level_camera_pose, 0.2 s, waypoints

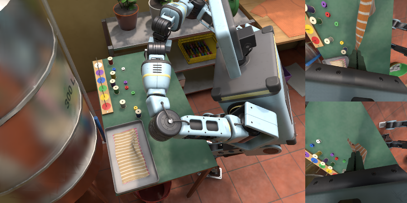R 34 806 824, -4 100 1, 98 4 -18, 2. L 7 796 649, -5 100 1, 98 5 -18, 2. Base. Camera 983, 0 82 57, 100 0 0
R509701456496600501598504482002 L502699412495600501598505482002 B500500500

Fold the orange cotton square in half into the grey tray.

R510701453496600501598504479004 L502699409495600500598505479000
